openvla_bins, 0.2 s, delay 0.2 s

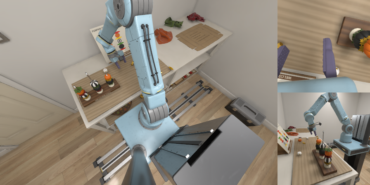R -145 -192 686, 29 63 72, -52 74 -43, 66. Camera 702, 0 -46 -89

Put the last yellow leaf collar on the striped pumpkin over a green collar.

164 122 138 129 115 114 235
